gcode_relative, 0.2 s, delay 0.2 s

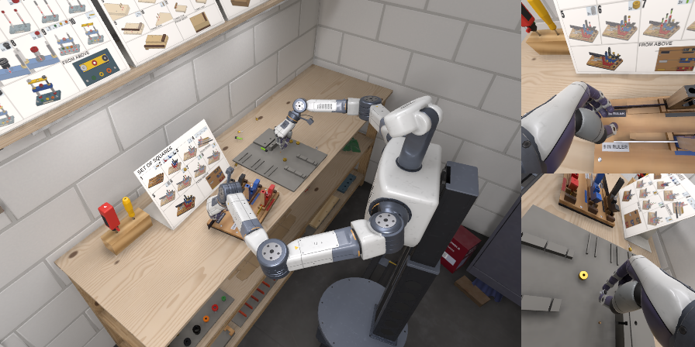R 589 -392 62, 0 -1 -100, 57 82 0, 1, tips 15 34 125, 16 55 126, 7 45 65, -10 41 57, -22 41 52. L 681 112 91, -13 -40 -91, -94 -25 24, 18, tips 15 -31 124, 21 -64 125, 4 -63 125, -12 -64 122, -27 -66 110. Base. Camera 172 970 1253, 26 -67 -70, -93 -36 -1

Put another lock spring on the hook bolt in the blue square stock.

T1 G91 G1 X4.4 Y46.5 Z11.2 A-0.1 B0.1 C-8.4 S0.0
T2 G91 G1 X0.0 Y0.0 Z0.0 A0.0 B0.0 C0.0 S18.3
